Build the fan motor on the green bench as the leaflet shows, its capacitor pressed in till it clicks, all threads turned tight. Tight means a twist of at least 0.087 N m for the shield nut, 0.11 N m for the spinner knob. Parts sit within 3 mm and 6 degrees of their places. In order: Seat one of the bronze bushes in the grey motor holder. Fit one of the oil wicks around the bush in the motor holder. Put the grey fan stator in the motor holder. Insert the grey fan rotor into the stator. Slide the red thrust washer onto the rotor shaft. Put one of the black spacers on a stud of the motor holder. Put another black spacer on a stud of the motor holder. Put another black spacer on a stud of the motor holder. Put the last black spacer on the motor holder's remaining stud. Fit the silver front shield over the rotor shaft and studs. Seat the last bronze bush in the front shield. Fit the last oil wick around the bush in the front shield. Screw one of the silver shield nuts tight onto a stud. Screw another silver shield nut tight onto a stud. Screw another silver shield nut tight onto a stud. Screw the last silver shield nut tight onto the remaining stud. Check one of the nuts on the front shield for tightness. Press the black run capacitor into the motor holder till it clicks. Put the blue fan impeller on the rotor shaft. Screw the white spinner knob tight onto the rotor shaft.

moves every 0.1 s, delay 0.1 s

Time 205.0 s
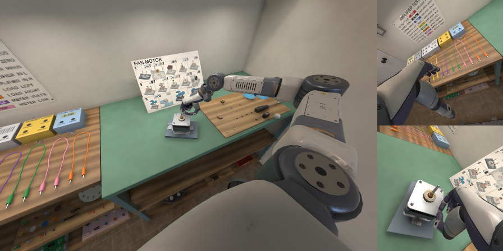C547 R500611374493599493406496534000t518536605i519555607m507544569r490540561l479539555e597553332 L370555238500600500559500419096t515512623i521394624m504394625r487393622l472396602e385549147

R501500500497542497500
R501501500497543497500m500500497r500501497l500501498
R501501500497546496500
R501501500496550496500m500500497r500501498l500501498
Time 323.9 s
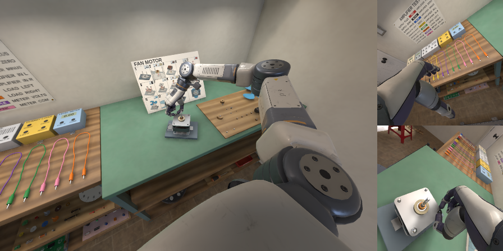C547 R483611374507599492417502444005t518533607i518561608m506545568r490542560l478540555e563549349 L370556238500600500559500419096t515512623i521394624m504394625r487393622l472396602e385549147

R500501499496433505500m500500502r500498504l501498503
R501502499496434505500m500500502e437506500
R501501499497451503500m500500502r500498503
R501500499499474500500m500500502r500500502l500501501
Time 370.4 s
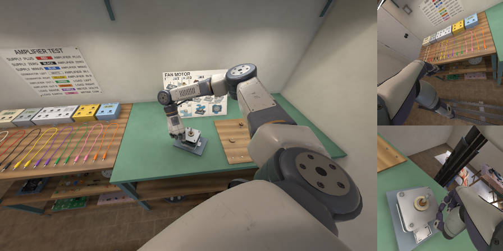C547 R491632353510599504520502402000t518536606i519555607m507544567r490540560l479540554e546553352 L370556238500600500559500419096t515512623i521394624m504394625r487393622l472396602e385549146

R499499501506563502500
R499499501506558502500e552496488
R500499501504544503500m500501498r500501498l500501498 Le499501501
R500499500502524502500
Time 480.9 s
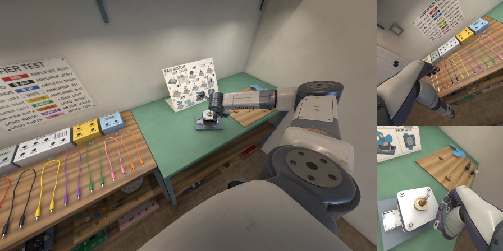C547 R543632390491599508579502561000t517534606i519555608m507544568r490540560l479540555e596557333 L370556238500600500559500419096t515512623i521394624m504394625r487393622l472396602e385550147

R498501499494562504500
R498501500495554504500t502510495i502492495m500500497r500501497l500501498
R499501500496534502500e483502509
R499501501498516501500
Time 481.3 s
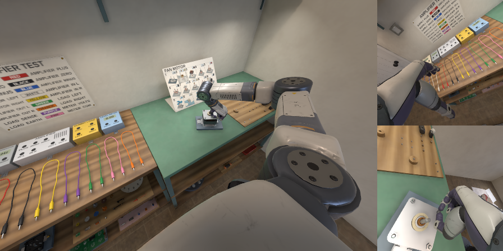C547 R543632389492599508599509486000t517535607i519555608m507544565r490541558l478541553e583559341 L370556238500600500559500419096t515512623i521394624m504394625r487393622l472396602e385550147

Rm500501498r500501499l500501499
hold
hold
Rt500505498i500496498
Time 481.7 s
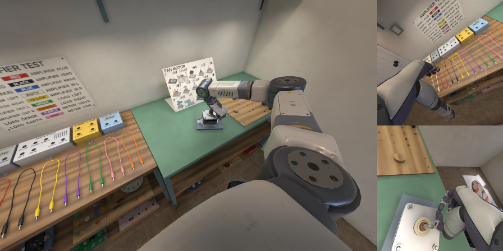C547 R542632389493599507596509472000t518535607i520555608m507545563r490542556l478542551e581559342 L370556238500600500559500419096t515512623i521394624m504394625r487393622l472396602e385550147

R500501502500496500500t500501500i500499500m500499501r500499500l500499500
R501501502502481499500t500498500i500502500
R501501502503463498500t500496501i500504500
R502500502504447497500t500496500
R502498502505437496500t500498500i500504500m500500501r500500501l500500501
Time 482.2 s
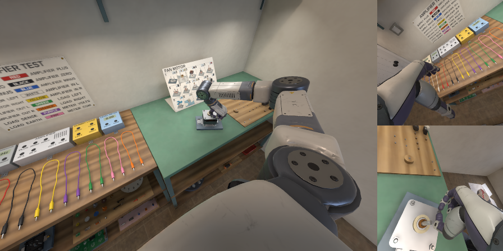C547 R543632389493599507599508493002t518533607i520557608m507544564r490541557l478541551e584558341 L370556238500600500559500419096t515512623i521394624m504394625r487393622l472396602e385550147

R501498501505434496500t500501500i499503500m500500505r500499502
R500499501505432496500t500502500m500500506r500499506l501498505
R500501501505432496500m500500506r500499505l501499503
R500501501506432496500m499500506
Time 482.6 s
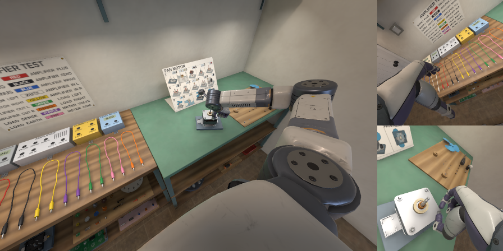C547 R543632390492599506572501570005t517532607i519561608m507544568r490540559l478541553e597557331 L370556238500600500559500419096t515512623i521394624m504394625r487393622l472396602e385550147

R500501501506436496500r500500502l501499503
R500501501505440497500r500500502
R500500502504456498500m500500501
R500499502503476500500r500500502l500500502
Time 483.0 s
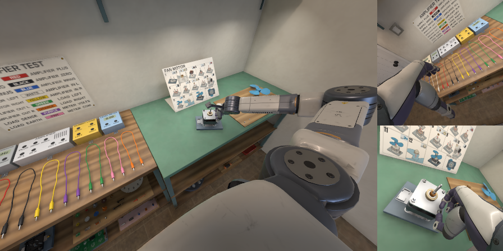C547 R542632390493600506496494600004t518533607i519561608m506544573r490540563l479539557e610554318 L370556238500600500559500419096t515512623i521394624m504394625r487393622l472396602e385550147

Rr500500502
hold
Rm500500501
Rt500505500i500494500
hold
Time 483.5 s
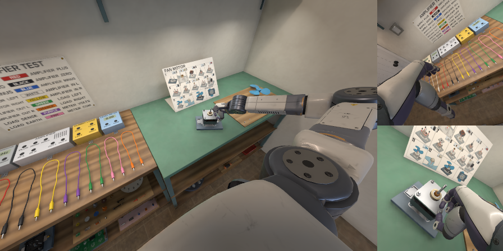C547 R542632391492599507475491596004t518533607i519561608m506543574r490540566l479539559e612553315 L370556238500600500559500419096t515512623i521394624m504394625r487393622l472396602e385550147

hold
R500500500500501500500t500498499i500494499
R500501501500502500500t500499498i500497498
R500501501499507500500t501502497i501496497m500500498r500500498l500500499
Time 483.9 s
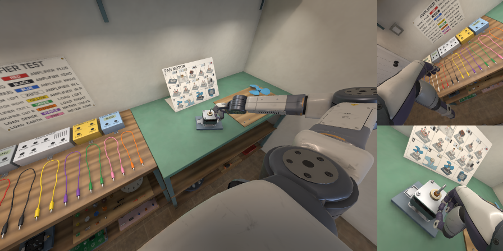C547 R543632391492599507476491597000t517535607i518556609m506543574r490540566l479539559e612553315 L370556238500600500559500419096t515512623i521394624m504394625r487393622l472396602e385550147

R500501500498515501500m500500497r500500497l500500498
R500500499498529502500t501504499m500500497
R500500499497543503500t500504499i501496498m500500497r500500497l501501498
R500501499496556503500t500505499i501495498m500500497l501501498
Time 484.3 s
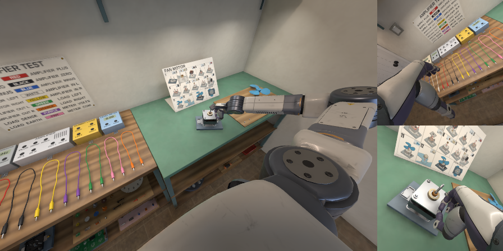C547 R543632391492599507494493600000t518535606i519555608m506543572r490540563l479539558e610553317 L370556238500600500559500419096t515512623i521394624m504394625r487393622l472396602e385550147

R500501499495563504500t500506498i501494497m500500497r500501497l501501498
R500501499495566504500
R499501499494566504500t501508496i501493496m500500497r499501498l500500498e457509537
R499501499494567504500
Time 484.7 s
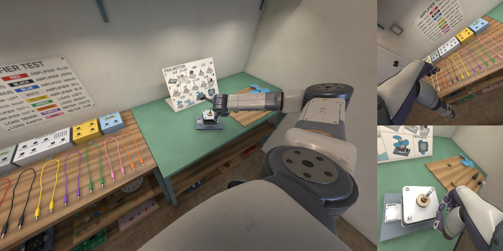C547 R543632390491599508565500576000t517534607i519555608m506543568r491541560l479540555e600557329 L370556238500600500559500419096t515512623i521394624m504394625r487393622l472396602e385550147

R498501499494566504500t501509496i501492496m500500497r500501498l500500498
R498501499495562504500
R498501500495552503500t502510495m500501498r500501498l500501498
R499501500496533502500
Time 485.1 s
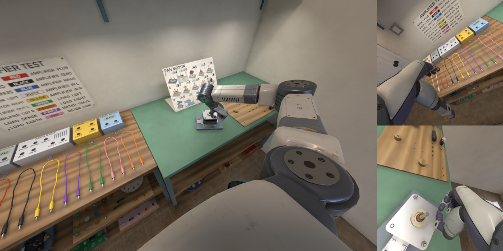C547 R543632389492599508600508502000t517534607i519555608m506544565r490542558l479540553e586560339 L370556238500600500559500419096t515512623i521394624m504394625r487393622l472396602e385550147

R499501501498515501500
R500501501m500501498r500501498l500501499
hold
Rt501509495
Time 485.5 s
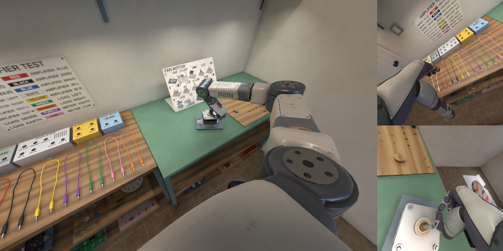C547 R542632389493599507596509472000t517535607i519555608m506545564r490542557l478541552e582562342 L370556238500600500559500419096t515512623i521394624m504394625r487393622l472396602e385550147

Rt501504498i501496498m500500501r499500500
R500501501500499500500t500499500i500501500r500499501l500499501
R500501501501488500500t500497500i500502500
R501501501502470498500t500496501i499504500e514493493
R502499501503451497500t500497500
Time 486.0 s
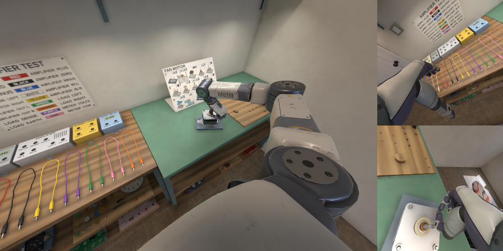C547 R542632389492599507597509476001t517534606i519556608m506545564r490542557l478541552e582562341 L370556238500600500559500419096t515512623i521394624m504394625r487393622l472396602e385550147

R502498501505440496500t500501500i499504500m500499503r500499502l501500502
R502498501505434496500m500499505r500500503l501498502
R501499501506432495500m500500506r500499503l501498503
R501499502506431496500m500500506l501498503
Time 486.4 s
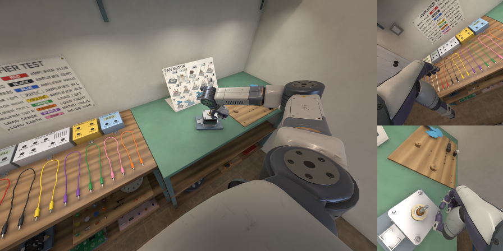C547 R543632390492599507589504545005t517533607i518560608m506544566r490541559l478540553e593559335 L370556238500600500559500419096t515512623i521394624m504394625r487393622l472396602e385550147

R500501502506432496500m500500502r500498504
R500501501505435496500m500500502l500500502
R500501501505441496500m500500502l500500502
R500501502504448497500r500500502
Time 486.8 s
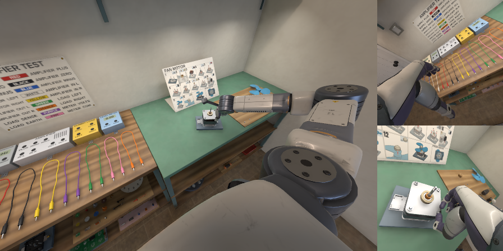C547 R543632390493600506522495597004t517533607i518561608m506544571r490539563l479538556e607555322 L370556238500600500559500419096t515512623i521394624m504394625r487393622l472396602e385550147

R500500502503467499500m500500502l500500502
Rm500500502r500500502
R500500501501497501500r500501501
Rr500501501l500501501
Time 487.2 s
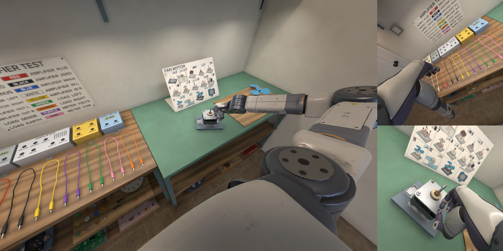C547 R542632390493600507473491596004t518533607i518561608m506544573r490539565l479538559e612552315 L370556238500600500559500419096t515512623i521394624m504394625r487393622l472396602e385550147

hold
hold
Rt500504500i501494500
R500500500
Rt500499500
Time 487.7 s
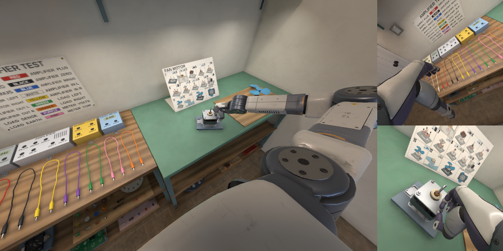C547 R543632391493599508473491596003t518534607i518560608m506544574r490540566l478539560e612552315 L370556238500600500559500419096t515512623i521394624m504394625r487393622l472396602e385550147

Ri501494499
Rt500502498i500496498
R500500500i500496497m500500498r500500499l501500499
Rt501505498i501496498r500500498l501500498
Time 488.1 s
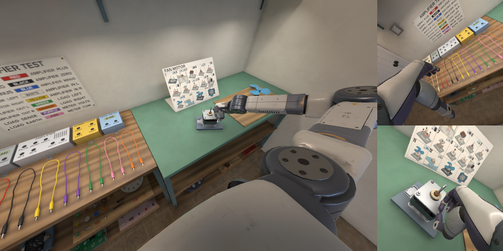C547 R543632391492599508473491596001t517533607i519554608m506544574r490540566l478539560e612552315 L370556238500600500559500419096t515512623i521394624m504394625r487393622l472396602e385550147

Ri501496498m500500497
R500500500499502500500i501495497r500500498l500500498
R500500500499507501500t500505498i501494497m500500498
R500500499499515501500i501494496r499501498
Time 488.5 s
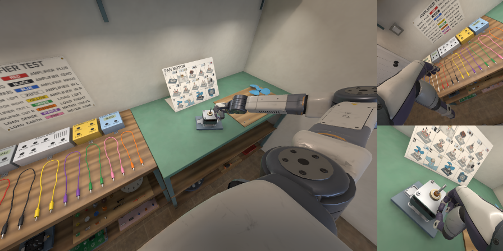C547 R543632391493599507474491596000t518535606i519555608m506544571r491540564l479539558e612552315 L370556238500600500559500419096t515512623i521394624m504394625r487393622l472396602e385550147

R501501499498526502500t500507497i501493496m500500498l500500499
R501501499497536502500
R501501498496545503500t501508496i502491495r500500499l500501499
R500501498496551503500
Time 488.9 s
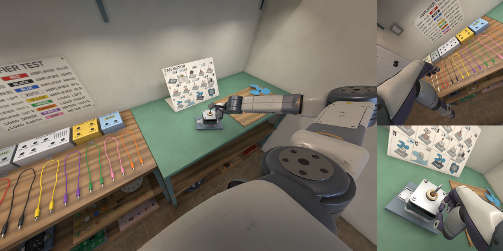C547 R543632390492599507503493600000t517535606i519555608m507544569r490541562l479539556e610553318 L370556238500600500559500419096t515512623i521394624m504394625r487393622l472396602e385550147

R500501498496553503500e471509532
R499501498496549503500t501510495i501490494m500500499r500500499l501500499
R499501499497541502500
R498501499497531502500t501511494i499489493m500500498r500501498
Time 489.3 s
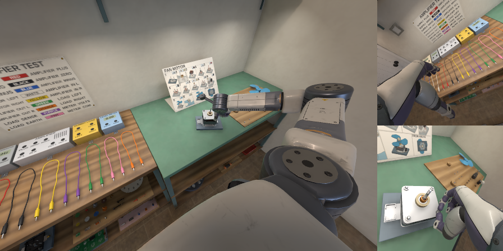C547 R543632390492599507564499577000t518535607i521554608m507544569r490541561l478540556e600557329 L370556238500600500559500419096t515512623i521394624m504394625r487393622l472396602e385550147

R499501500498522501500t502512493i497489493l500500499
R499501501498515501500
R499501500498512501500t504514492i498488492m500500499
R499501500498512501500
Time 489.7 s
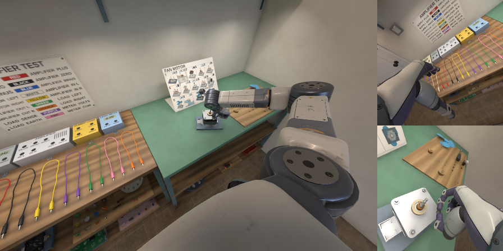C547 R543632389492599508585503552000t516535607i522554608m507544567r490542560l479540554e594559334 L370556238500600500559500419096t515512623i521394624m504394625r487393622l472396602e385550147

R499501500499512501500
R500501499499512500500t504515491i503486491m500500499r500500499l500501499e492499506
R500501499499511501500
R500501499499509501500t504517490i503485490r500501498
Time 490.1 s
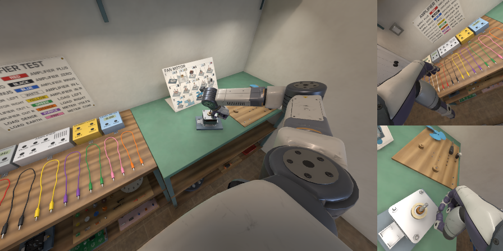C547 R543632389492599508592504538000t517534607i519554608m507544566r490542559l478540554e591559336 L370556238500600500559500419096t515512623i521394624m504394625r487393622l472396602e385550147

R499501500
Rt504518489i504484489m500501499l501500499
hold
Rt503519488i503483488m500500498
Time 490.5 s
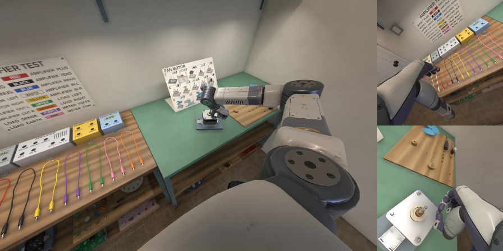C547 R543632389492599507595505531000t517534607i519554608m507545565r490543558l478541553e590559337 L370556238500600500559500419096t515512623i521394624m504394625r487393622l472396602e385550147

R499501500500501500500
R499501500499504500500t504520487i504482487m500500499r500500499l500500499
R499501500499507500500
R499501500499509500500
R499501500499510500500
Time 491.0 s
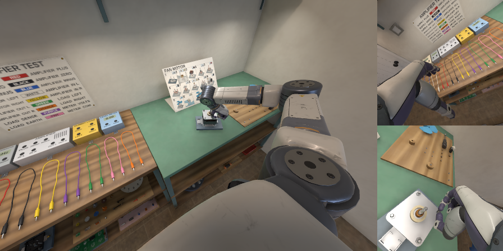C547 R543632389492599507596506526000t517535607i519554608m507545564r490542557l479541552e589559337 L370556238500600500559500419096t515512623i521394624m504394625r487393622l472396602e385550147

R499501500499510501500
R499501500499510501500
R499501500499510501500
R499501500499510501500
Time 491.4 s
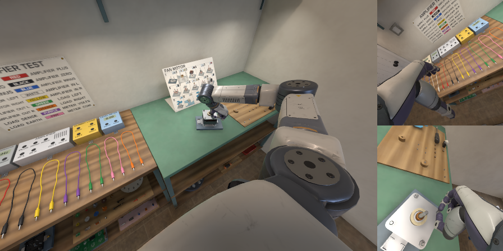C547 R543632389492599507599507514000t517535607i519554608m507545564r490542557l478541552e587560339 L370556238500600500559500419096t515512623i521394624m504394625r487393622l472396602e385550147

R499501500499510501500
R499501500499510501500
Rt505521486m500500499r499501499l500501499
R499501501500503500500
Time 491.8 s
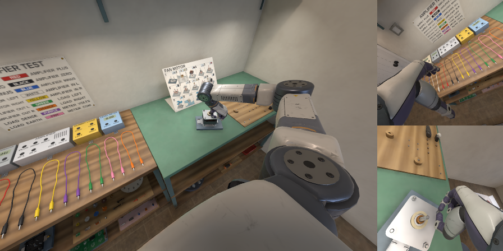C547 R543632389492599507600508501000t517535607i519554608m507545564r490542557l478541552e586561340 L370556238500600500559500419096t515512623i521394624m504394625r487393622l472396602e385550147

hold
hold
R499501501500504500500
R499501501499508500500
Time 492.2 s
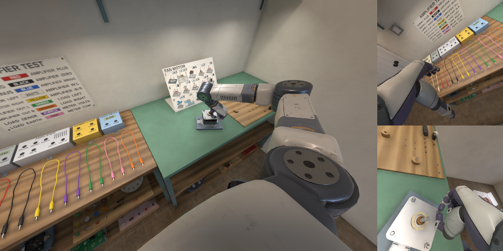C547 R543632389492599507600508499000t517535607i519554608m507545563r489543556l478542551e585561340 L370556238500600500559500419096t515512623i521394624m504394625r487393622l472396602e385550147

R499501501499510501500
R499501501499510501500
R499501501499510501500
R499501501499511501500
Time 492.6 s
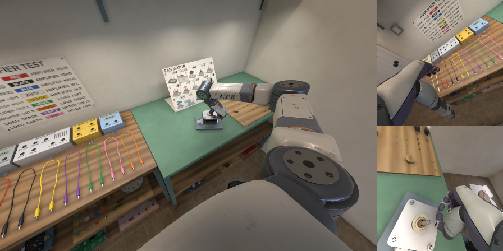C547 R543632389492599507599509487000t517535607i519554608m507545563r489543556l478542551e584561341 L370556238500600500559500419096t515512623i521394624m504394625r487393622l472396602e385550147

R499501501499511501500
R499501501499510501500
hold
R499501501500503500500
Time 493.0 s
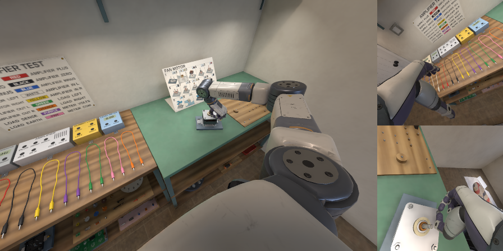C547 R542632389492599507596510474000t516535607i519554608m507545563r489543556l478542551e582562341 L370556238500600500559500419096t515512623i521394624m504394625r487393622l472396602e385550147

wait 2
Rt504517490i503486491
R500501501500497500500t502506497i501495497
R500500501501482499500t500499500i500501500e507494497
R501500502503464498500t500496500i500503500
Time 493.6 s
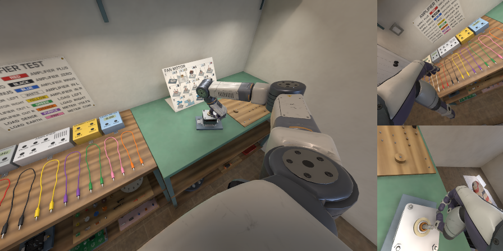C547 R542632389492599507596509474000t516535607i519554608m507545563r489543556l478542551e582562341 L370556238500600500559500419096t515512623i521394624m504394625r487393622l472396602e385550147

R502499502504448496500t500494501i500505500
R502499502505439496500t500497500i500505500m500500501
R502500501505435496500t500501500i499504500m500499505r500499502l500499501
R501501501505437496500t501503499m500499506r500498506l501498505
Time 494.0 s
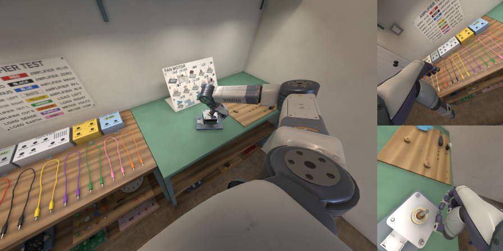C547 R543631390492599507595505532007t517530607i519559608m507545563r489543556l478542551e590559337 L370556238500600500559500419096t515512623i521394624m504394625r487393622l472396602e385550147

R501501500504458497500m500500506r500498504l501497505
R500501500m500500506r500498507l501498506
R499501501501496500500m500500505l500500503
Rm500500502r500499505l500500503
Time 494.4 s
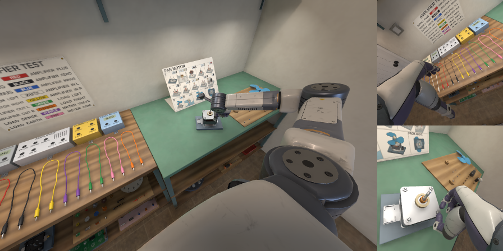C547 R543632390493599507561499579005t517533607i518561608m507544570r490541561l478539556e600557329 L370556238500600500559500419096t515512623i521394624m504394625r487393622l472396602e384550147

Rm500500502
Rt500504500i501494500l501500502
hold
Rt500502500i501494499
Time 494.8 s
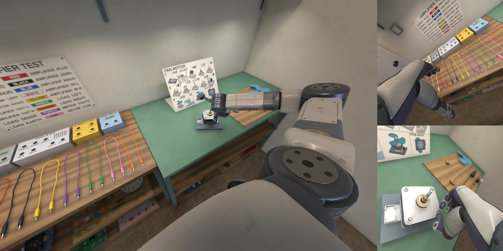C547 R543632390493599507561499580004t517533607i518560609m507544573r490540566l478539559e601557328 L370556238500600500559500419096t515512623i521394624m504394625r487393622l472396602e385550147

Rt500498499i501494499
R501500501t501502498i501496498
Rt501503498m500500499r500501498l500500498
Rt500505498i500497498m500500498
